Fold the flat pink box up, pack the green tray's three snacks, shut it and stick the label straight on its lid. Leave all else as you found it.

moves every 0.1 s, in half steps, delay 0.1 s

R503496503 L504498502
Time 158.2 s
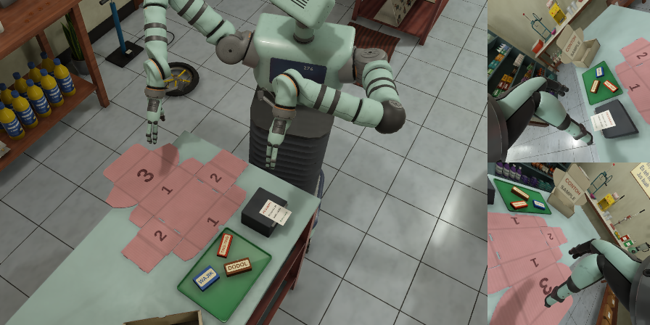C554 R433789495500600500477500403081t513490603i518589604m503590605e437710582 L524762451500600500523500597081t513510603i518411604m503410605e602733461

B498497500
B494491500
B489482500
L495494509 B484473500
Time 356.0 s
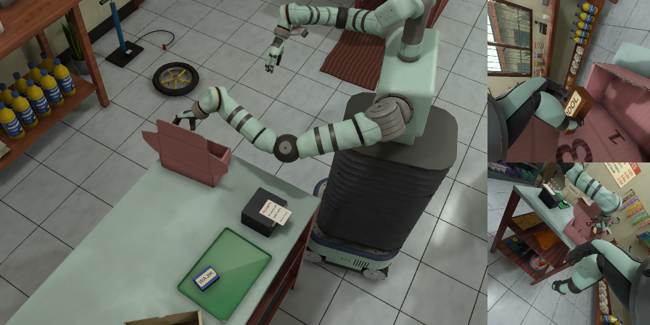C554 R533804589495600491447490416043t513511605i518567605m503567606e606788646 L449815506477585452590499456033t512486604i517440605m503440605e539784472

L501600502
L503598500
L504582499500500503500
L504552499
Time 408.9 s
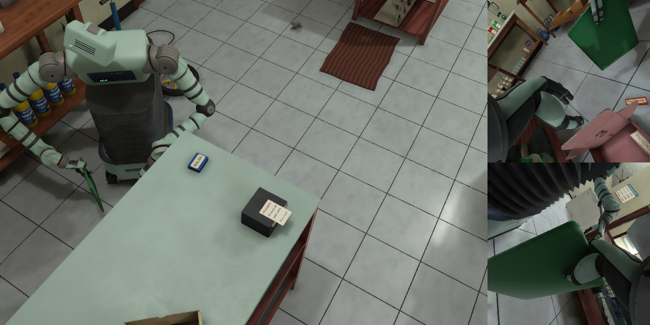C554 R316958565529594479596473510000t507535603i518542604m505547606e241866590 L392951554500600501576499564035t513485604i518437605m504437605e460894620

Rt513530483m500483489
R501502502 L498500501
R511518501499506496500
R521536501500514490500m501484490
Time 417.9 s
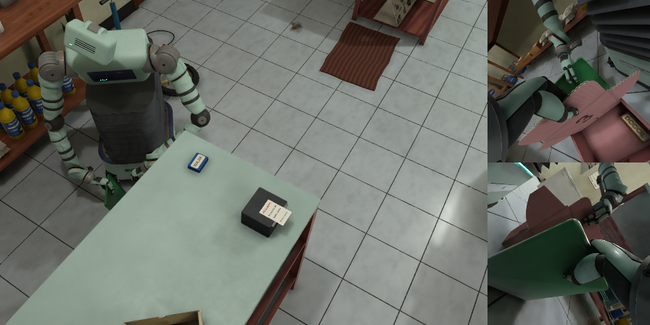C554 R337996565542585468586452485000t505535602i517542604m501547606e285902602 L377970567500600500600500510000t512467604i517457606m504456604e454892601

hold
L500498500
L501498502
L511502501501498502500t504483493i500511495
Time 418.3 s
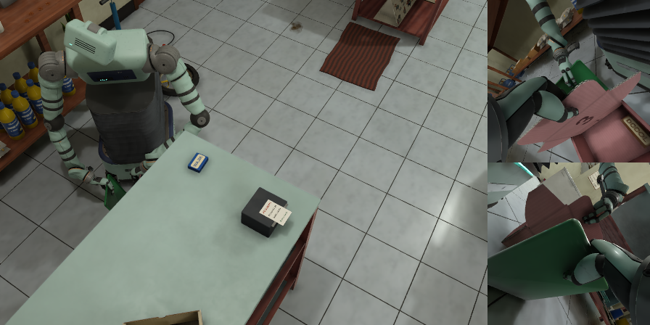C554 R337996565542585468586452485000t505535602i517542604m501547606e285902602 L377970567500600500600500509000t512467604i517457606m504456604e455892601

L523506502500496503500
L527508504498496504500
L525508503499496506500
L527510501499496506500
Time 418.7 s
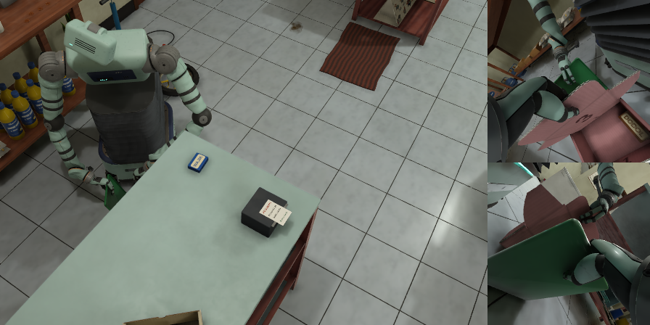C554 R337996565542585468586452485000t505535602i517542604m501547606e285902602 L381972568497600500599503511000t514467604i519457605m504456604e458891603

L523514502499496506500
L514520501499496508500
L506522501499498511500
L496522501497500513500
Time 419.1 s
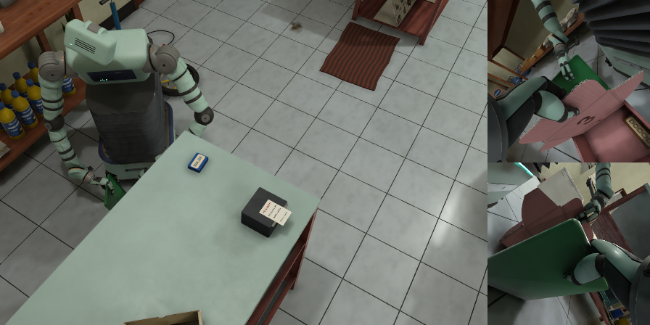C554 R337996565542585468586452485000t505535602i517542604m501547606e285902602 L385976568491600499599509514000t514467604i519457605m504456604e458891604

L487520500497500513500
L482518499497500513500
L480516501499500511500
L479512499499500511500
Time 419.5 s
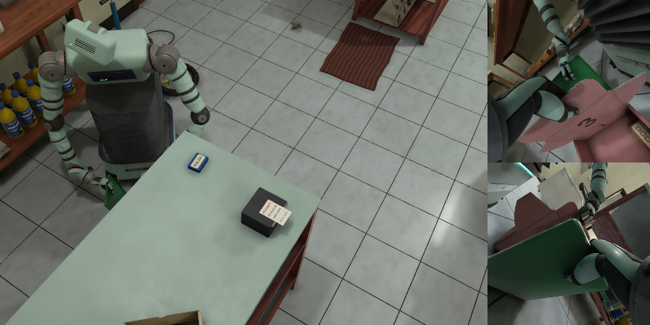C554 R337996565542585468586452485000t505535602i517542604m501547606e285902602 L382981568481598498597519514000t514467604i519457605m504456604e451896608

L476510499497500513500
L476506499498500510500
L479502499499500508500
L482498499498500507500
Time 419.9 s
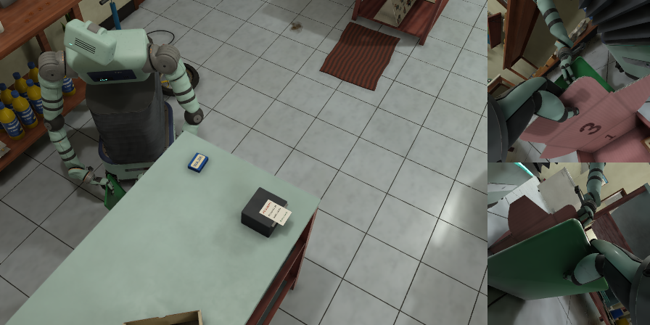C554 R337996565542585468586452485000t505535602i517542604m501547606e285902602 L376984568473596497595528514000t514467604i519457605m504455604e444899611

L482496499498500507500
L480496498499500506500
L479496499501500507500
L482498499499500508500m500506496
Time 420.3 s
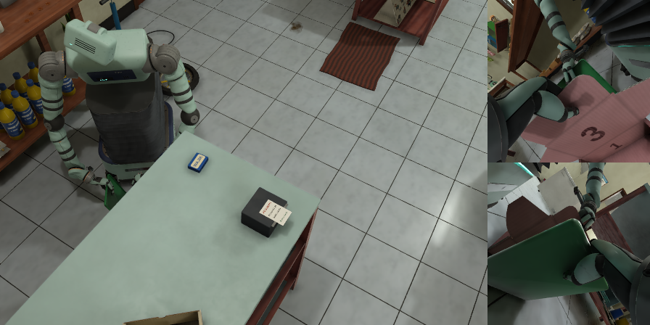C554 R337996565542585468586452485000t505535602i517542604m501547606e285902602 L372983567468595496594533513000t514467604i519457605m504455605e440901611

L480498498498500507500
L480498498499500506500
L479496499499500506500
L482496499499500506500
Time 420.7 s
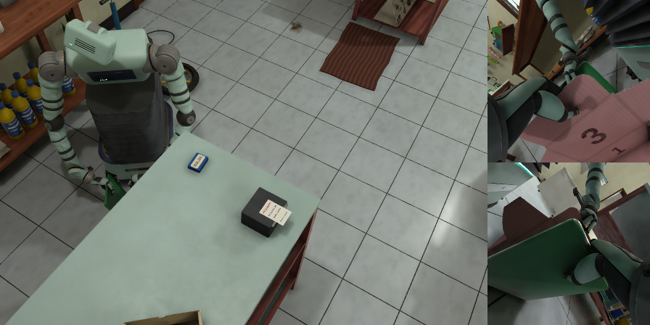C554 R337996565542585468586452485000t505535602i517542604m501547606e285902602 L367984567463593495592538513000t514467604i519457605m503455604e435902611

L482498499499500506500
L480498498499498506500
L479496499499500506500
L480496498499500506500
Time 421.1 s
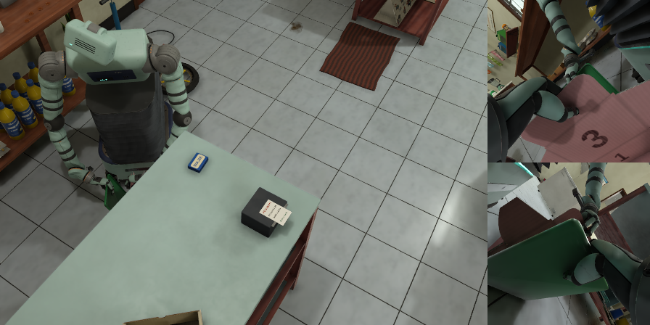C554 R337996565542585468586452485000t505535602i517542604m501547606e285902602 L363984566459591495590541513000t514467604i519457605m503455604e431902611

L479496499498500507500
L479498499
L480498498498500504500
L480496498499500506500
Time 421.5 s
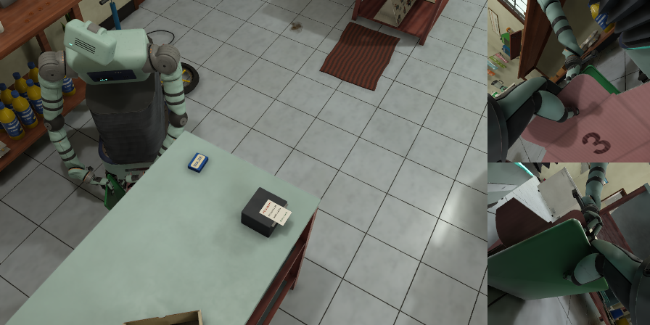C554 R337996565542585468586452485000t505535602i517542604m501547606e285902602 L358984566456590494589544513000t514467604i519457605m503455604e426902610

L482496499499500506500
L488496502
L496496501
L500496500500500503500
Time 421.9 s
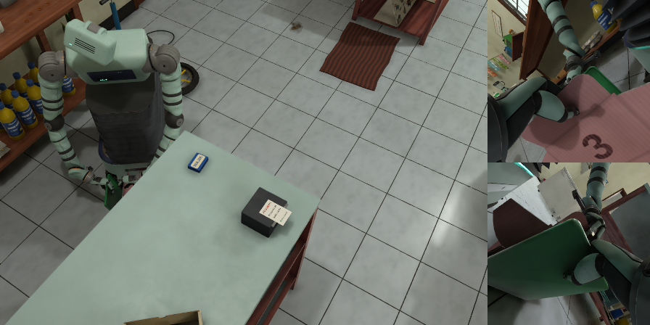C554 R337996565542585468586452485000t505535602i517542604m501547606e285902602 L355984566454589494588546513000t514468604i519457605m503456604e423902609

hold
hold
L498492501
L498488501
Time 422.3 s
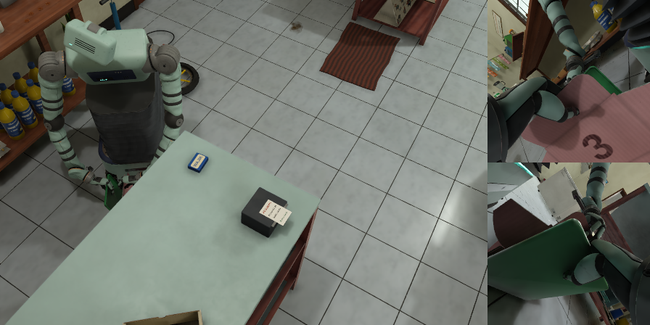C554 R337996565542585468586452485000t505535602i517542604m501547606e285902602 L355984565454589494588546513000t514468604i519457605m503456604e423902609

L498486501
L498484501
L497484503
L498484501
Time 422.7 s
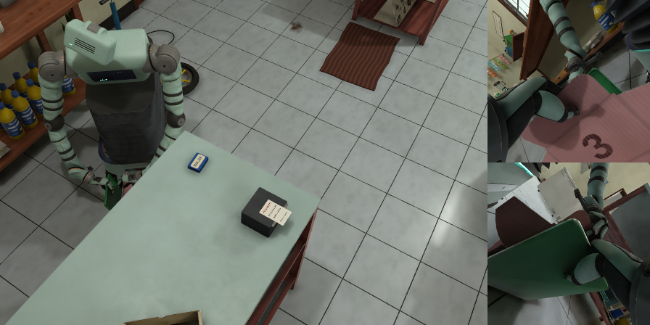C554 R337996565542585468586452485000t505535602i517542604m501547606e285902602 L355981565454589494588546513000t514467604i519457605m503456604e426903610

L498486501
L496486501
L496486501
L497486500
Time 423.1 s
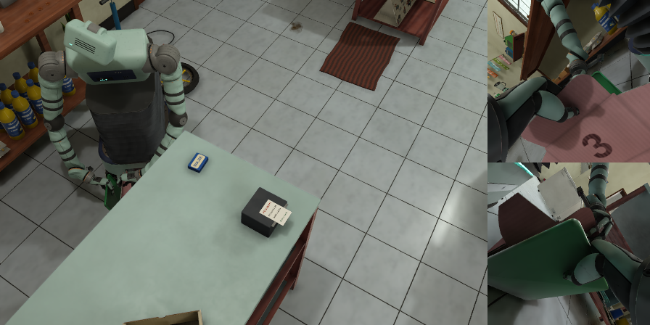C554 R337996565542585468586452485000t505535602i517542604m501547606e285902602 L354979565454589494588546513000t514467604i519457605m503456604e428903611

L497486500e505496493
L496486501e505496493
L494486499e503500497
L494488499e502502499
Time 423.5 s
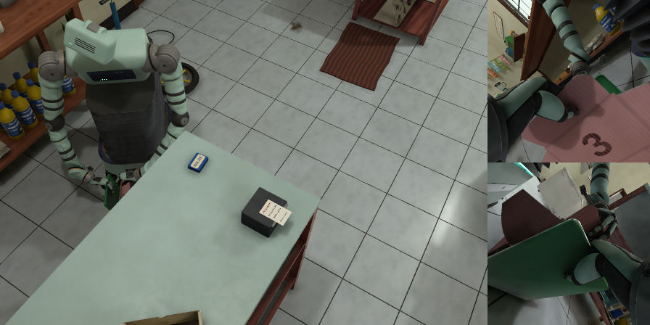C554 R337996565542585468586452486000t505535602i517542604m501547606e286902602 L353976565454589494588546513000t514467604i519457605m503455604e430902611

L494488499e502500499
L496490501e502500499
L496492501
hold
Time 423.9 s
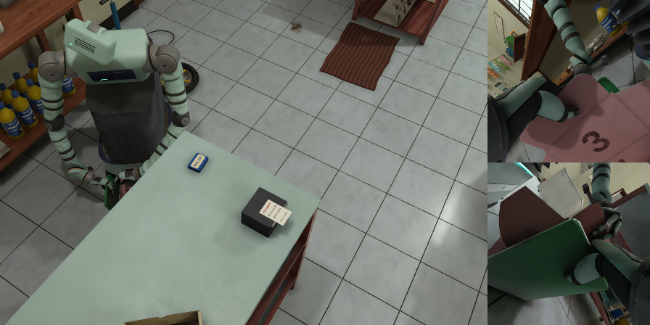C554 R337996565542585468586452485000t505535602i517542604m501547606e285902602 L352975565454588494588547513000t514467604i519457605m503456604e431902611

hold
hold
L503488500500500497500
L503480500501500494500
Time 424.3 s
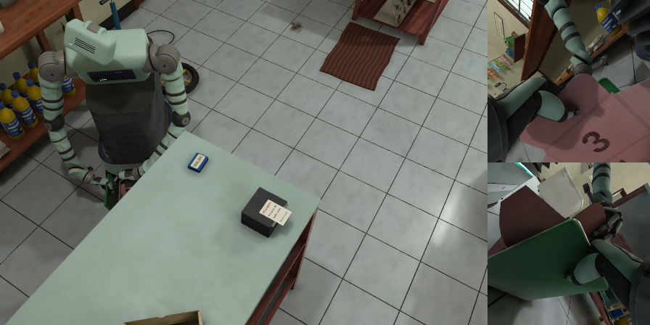C554 R337996565542585468586452485000t505535602i517542604m501547606e285902602 L352974565455589494588545513000t514467604i519457605m503456604e432902610

L504478502501500492500
L504478502501500492500
L503478500502502493500
L504478502501502492500
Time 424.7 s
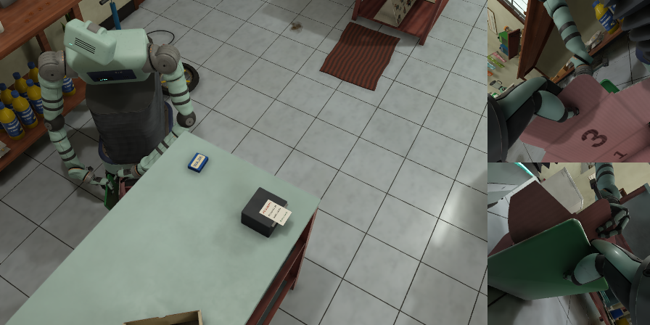C554 R337996565542585468586452485000t505535602i517542604m501547606e285902602 L353970565461592495591540513000t514467604i519457605m503456604e439899607

L515476503503500487500
L527474504503500485500e547462444
L532476505502500483500e546460445
L534478504503498485500
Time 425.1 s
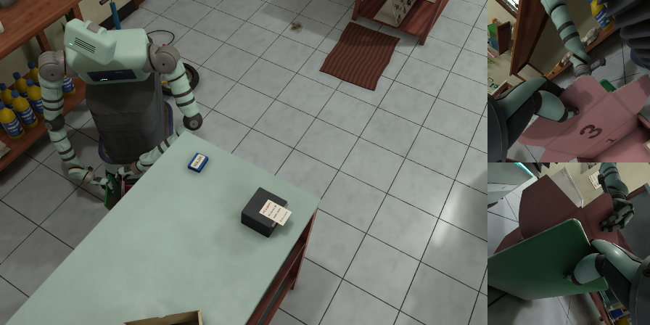C554 R337996565542585468586452486000t505535602i517542604m501547606e286902602 L359966566472596495595529513000t514467604i519457605m503456603e449892597

L535480505504496486500
L537484504504496486500
L537490504504496489500
L538492505502496490500
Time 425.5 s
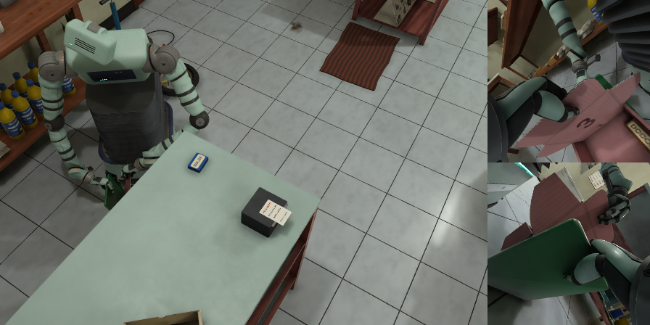C554 R337996565542585468586452485000t505535602i517542604m501547606e285902602 L367963567481598497597519517000t514467604i519457605m503456603e455890599

L537490504502494490500
L538492505502494490500
L538492503501496489500
L538492503501496489500
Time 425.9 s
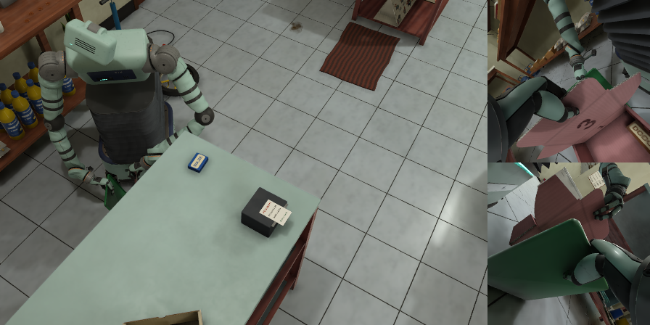C554 R337996565542585468586452485000t505535602i517542604m501547606e285902602 L376962567489599498597511521000t514467604i519457605m503456603e461889603

L537490504502494490500
L538492505502494490500
L539492504502496490500
L534492504502496490500
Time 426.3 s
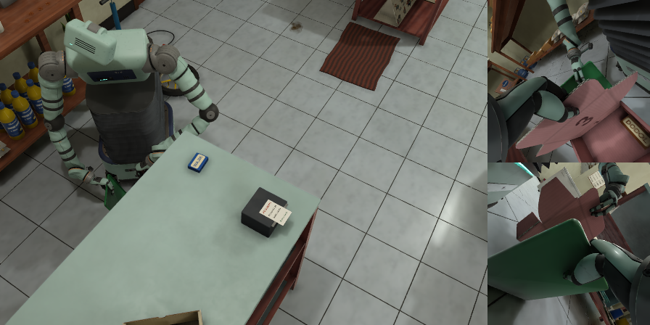C554 R337996565542585468586452485000t505535602i517542604m501547606e285902602 L386960568498600500597502525000t514467604i519457605m503456603e466886606

L521494504
hold
Lt502482493i497512495
L500498500
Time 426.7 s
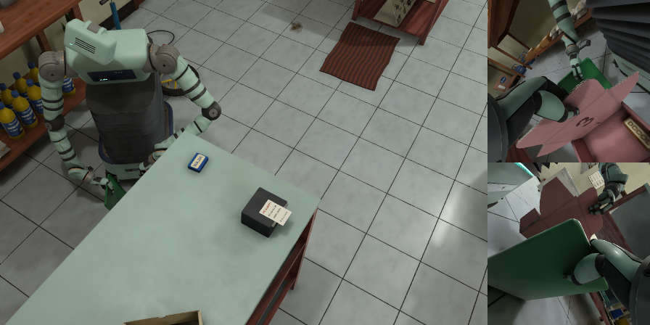C554 R337996565542585468586452485000t505535602i517542604m501547606e285902602 L388960569499600500597501526000t513467604i516457605m503457603e468885607

hold
R502500499 L500498500500500497500i501510496
R502498499
R502496499 L500496500500500500500
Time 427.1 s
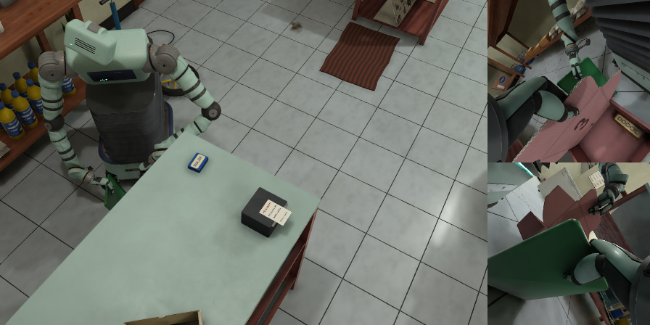C554 R337996565542585468587452486000t505535603i517542604m501547606e285902603 L388960568500600500597500526000t513467604i515456606m503458602e467885606

R500494500 L500494500
R500494500 L503486503
R500492500 L505480503i501512495m501503499
R497490503499500498500 L505476503500502500500
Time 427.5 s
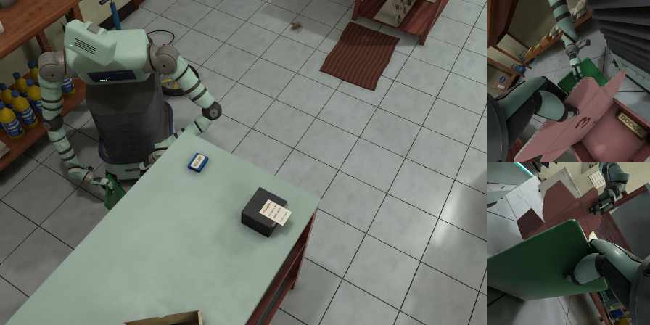C554 R337995565541585468587452486000t505535603i517542604m501547606e283901603 L389958568500600500597500526000t513467604i517456606m503458603e469884607

R494490502499500496500 L507476505
R494490499501500494500 L507478505
R494490499501500494500 L505478503
R493490501501500494500 L508476504
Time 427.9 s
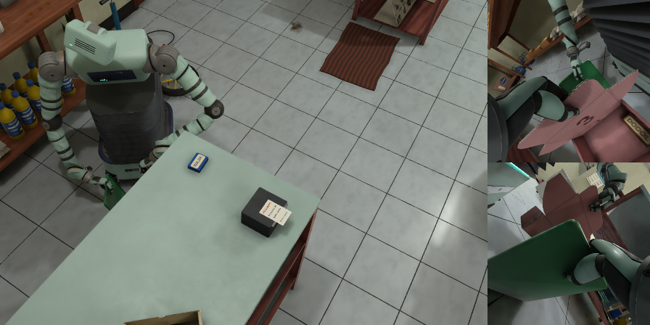C554 R336994565544584468585449485000t505535603i517542604m501547606e283901603 L390954569500600500597500525000t514468605i519457606m504456604e471882607

R492492499501500494500 L508476504500502500500
R493492501501500494500 L507478502
R493490501501500494500 L507478502
R494490499501500494500 L505476503
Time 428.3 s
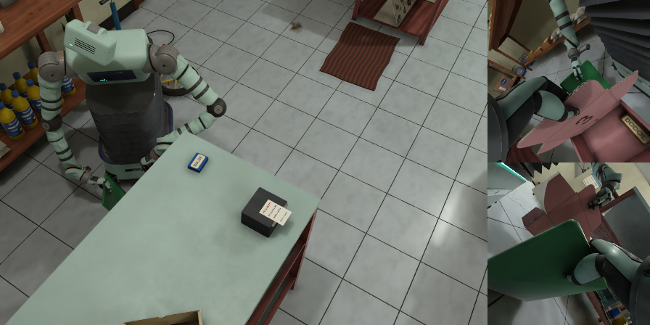C554 R335993565548582468583446485000t505535603i517542604m501547606e283901602 L392949569500600500597500524000t514468605i519457606m504456604e474879607

R494488499502500493500 L507476505
R496478501501500492500 L508478504500502500500
R496468501500500490500 L507478502
R497462500501500489500t511529484i499484491 L507476502
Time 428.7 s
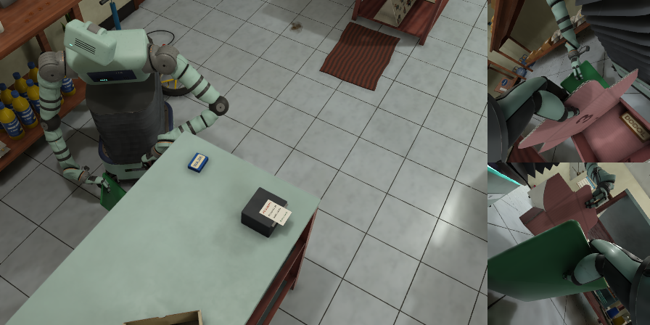C554 R334989564552579469580442485000t505535603i517542604m501547606e279900603 L393944570499600500597501524000t514468605i519457606m504456604e477876606

R496462498501500489500 L507476502
R494462499500500487500 L507476505502502499500
R496462501500500487500 L507476505
R497460500500500487500 L507476502
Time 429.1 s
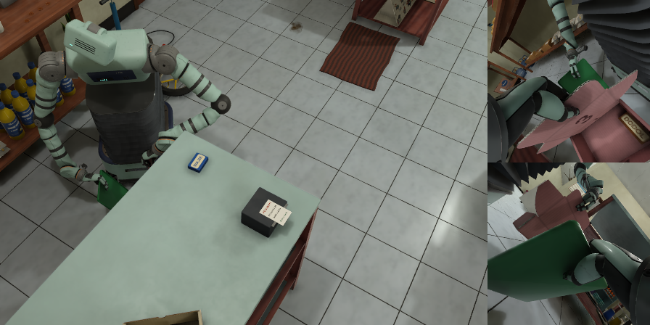C554 R333981564559575470574435484000t505535603i517542604m501547606e272898604 L395940570500600501597500523000t514468605i519457606m504456604e479873606

R497462500501500489500 L507478502
R497462500501500489500 L503486503
R496462498500500487500 L501494502
R497462500500500487500
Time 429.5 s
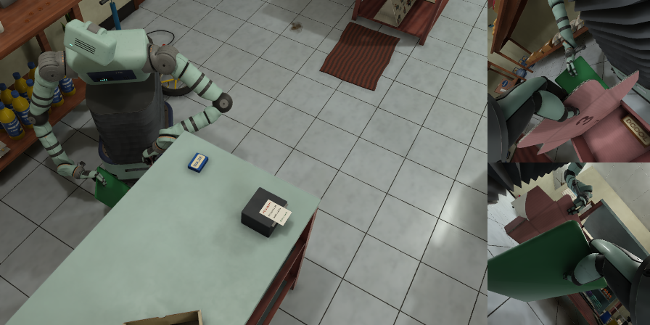C554 R333973564565570470569429483000t505535603i517542604m501547606e267895606 L396937571500600501597500523000t514468605i519457606m504456604e481871606

R497462500500500487500
R496464498500500487500
R497466500501500489500
R498476501
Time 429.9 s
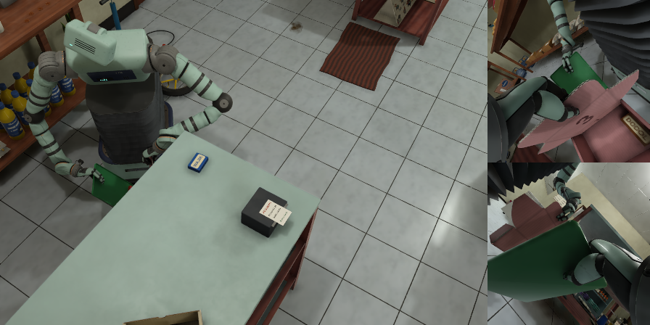C554 R332966563571565471563424483000t505535603i517541604m501547606e263893607 L396937571500600501597500523000t514468605i519457605m504456604e481871606

hold
hold
hold
R491480508501500494500 Lt503481492i497512495m500503499
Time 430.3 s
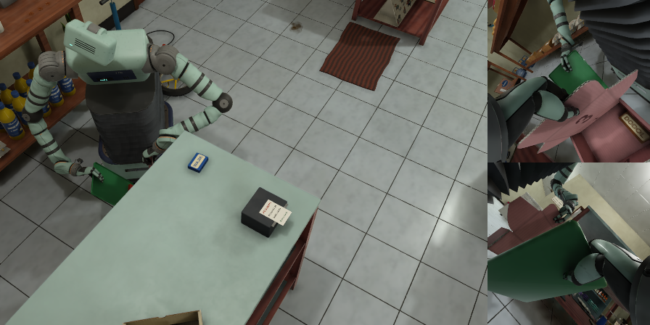C554 R332965563571564471562424483000t505535603i517541604m501547606e262893607 L396937570500600501597500523000t514468605i519457606m504456604e481871606

R483462514501500492500
R480456516501500492500
R480456516501502492500 Li501510496
R480456516501502492500
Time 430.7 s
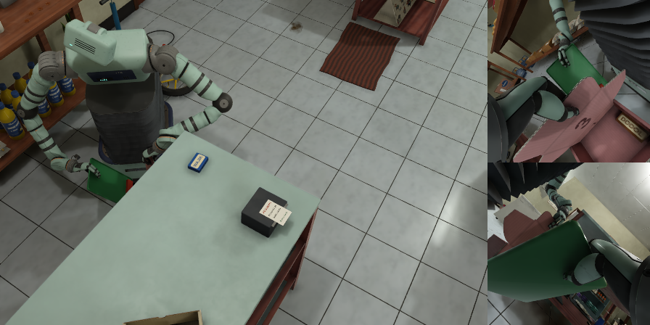C554 R328956567574561471558421481000t505535603i517541604m501547606e255888611 L396937571500600501597500523000t513467604i515456606m504457603e481871606

R480456516501500492500
R480456516502500490500
R480456516502502490500 Li500511495
R480458516501502492500
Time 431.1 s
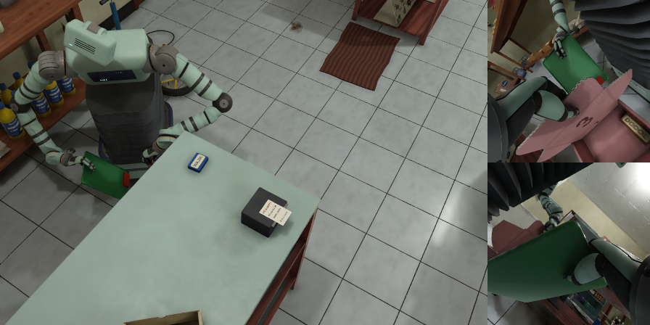C554 R323947570577557472553418479000t504535603i517541604m501547606e248882615 L396937571500600501597500523000t514467604i517457606m504457604e481871606

R481458518501500492500
R481456515501500492500
R481460515501500492500e480474504
R490474510
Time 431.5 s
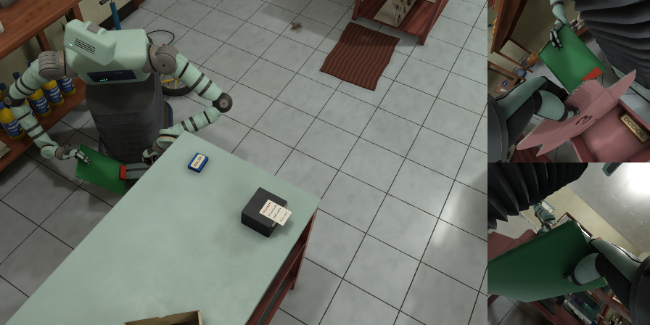C554 R319939573580553472549416478000t504535603i517541604m501547606e243876617 L396937570500600501597500523000t514467604i519457605m504456604e480871606

R498490504
hold
hold
hold
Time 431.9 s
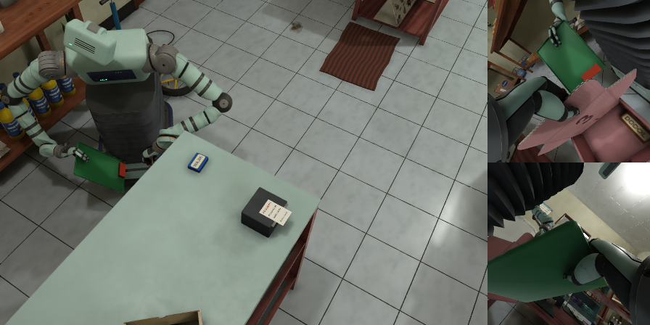C554 R319938574580553472548415478000t504535603i517541604m501547606e243875617 L396937571500600501597500523000t514467604i519457605m504456604e480871606

R500490500499500498500 L500488500
R499478498e504488505 L500478500497500500500e499478498
R499468498499502498500e508478509 L502468499e494460499
R501460502e513468510 L500460500e491448502
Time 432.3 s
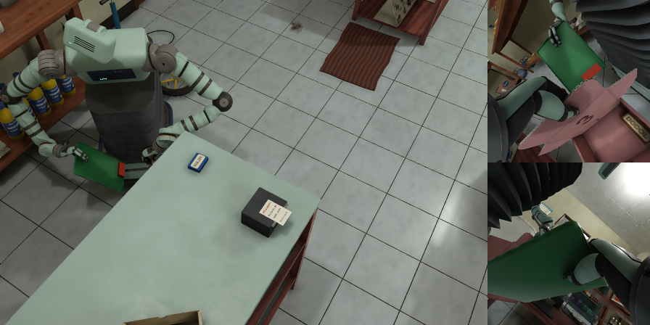C554 R319934573580552471548415479000t504535603i517541604m501547606e243872618 L396933570500600499597500523000t514467604i519457605m504456604e480866606

R501456502499500498500e513464510 L500454503e490444503
R500446500e509456511 L500446500500500500500e491438502
R500444500e506454511 L500444500e493438501
R501450502e508458509 L500450500e491442502
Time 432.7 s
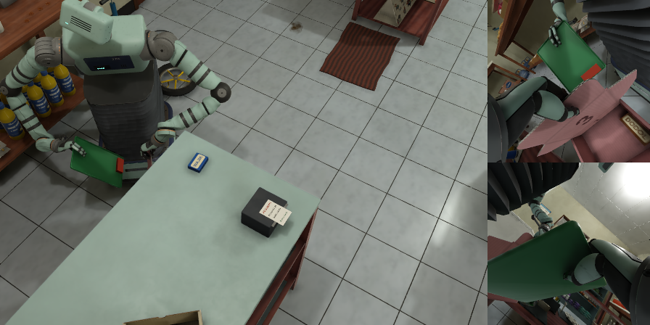C554 R319923573580552471547414479000t504535603i517541604m501547606e244862621 L396922570500600499597500523000t514467604i519457605m504456604e479853607

R500458503e511462507 L500458503e490446503
R498458501e511462507 L500458503e490446503
R500456500e509460505 L501456502e490446503
R501458502e511462504 L500458500e488448504
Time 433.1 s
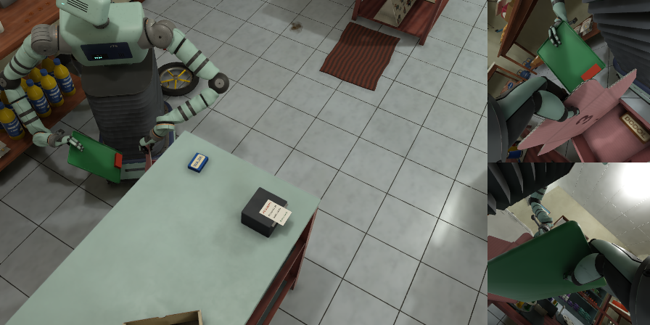C554 R319913573581552471547414479000t504535603i517541604m501547606e246853623 L396913570500600499597500523000t514467604i519457605m504456604e477841608

R500458503e512462506 L500458503e488448504
R500458503e512462506 L500458503e488448504
R500456500e511460504 L500458503e488450504
R500458500e511462504 L501458502e488450504
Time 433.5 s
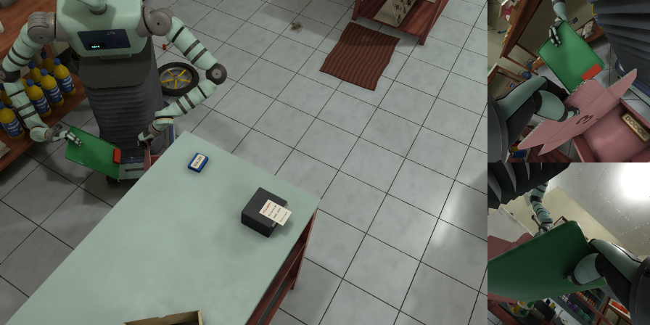C554 R319904573581552471547414479000t504535603i517541604m501547606e249844625 L396904570500600499597500523000t514467604i519457605m504456604e474829610

R500458503e511462504 L501458502e488452504
R500460503t513529484i499485492e511462504 L500460503e488452504
R501458502e511462504 L500458503e488454504
R501460502e513464503 L498460501e487456506
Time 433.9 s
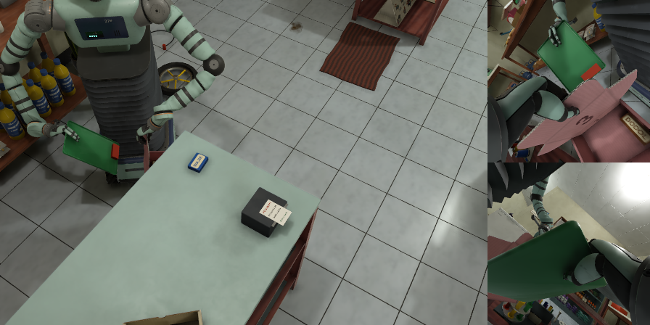C554 R319896573581552471547414479000t505535603i518541604m501547606e251836626 L396895570500600499597500523000t514467604i519457605m504456604e472818611

R500458503e511462504 L500458503e487456506
R500458503e511462504 L501458502e489456506
R500460503e511462504 L501460502e488458507
R501460502e513462503 L500462503m500504498e488460507
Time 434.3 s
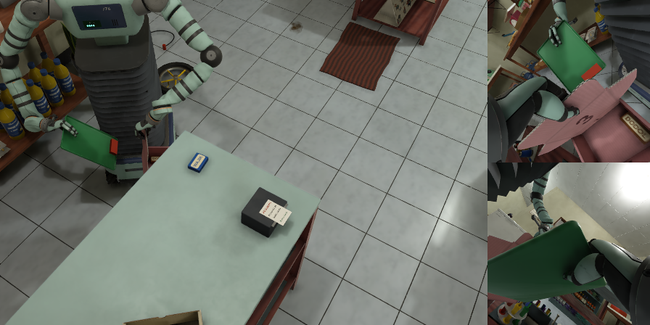C554 R319888573581552471547414479000t505535603i518541604m501547606e253827627 L396887570500600499597500523000t514467604i519457605m504456604e470809613

R500458503e510462502 L500458503e489460509
R500458503i498487492e508462504 L500458503e489462509
R500464503502500499500e513466503 L500464503e488466510
R500472503e518470501 L500472503e485470510
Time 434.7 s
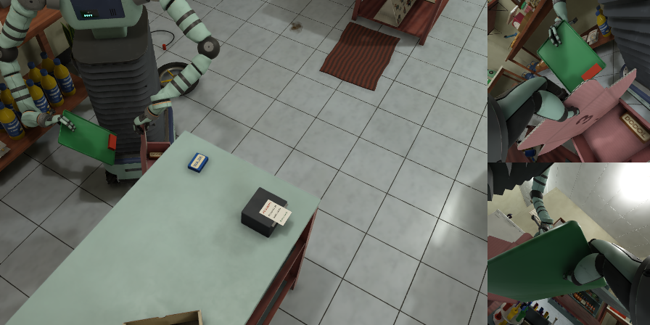C554 R319879573581552471547415479000t505535603i518541604m501547606e255819628 L396879570500600500597500523000t514467604i519457605m504456604e468800615

R501480502e517478499 L500480503502500499500e485480510
R501490502501500502500e510490500 Le491496508
L501496502
hold
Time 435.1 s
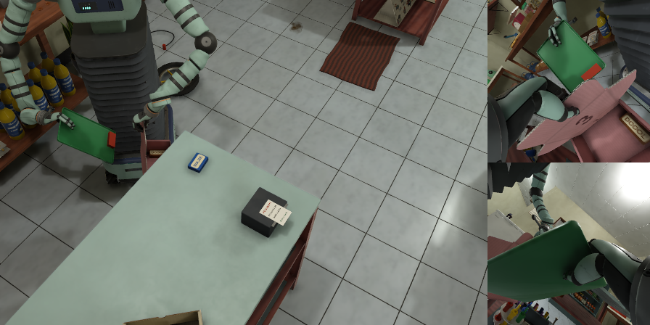C554 R319878574580553472548415478000t505535603i518541603m501547606e258816628 L396878571500600500597500523000t514467604i519457605m504456604e465798617

R498494501499500498500
hold
L500492503
L500470503
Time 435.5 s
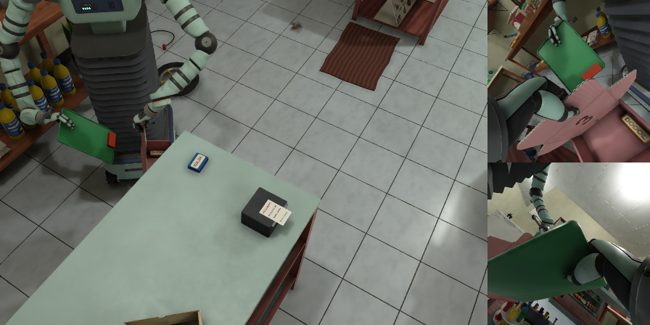C554 R319878574580552472548415478000t505535603i518541603m501547606e258816628 L396877570500600500597500523000t514467604i519457605m504456604e466798617

L500442500
L499428498501498502500
L497426500
L498426501
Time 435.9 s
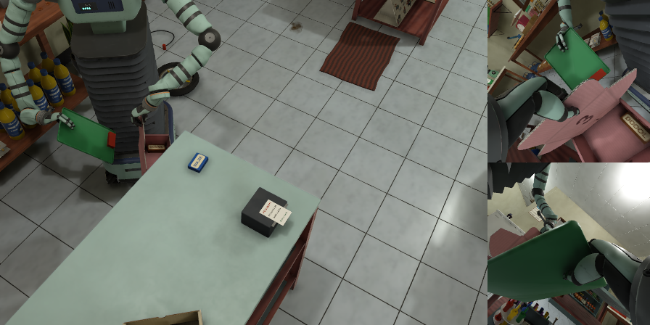C554 R319878574580552472548415478000t505535603i518541603m501547606e258816628 L396864570500600500597500524000t514467604i519457605m504456604e471791616

L498426501500500500500
L500426500500498500500
L499426498
Rt513530483i498487493 L497428500
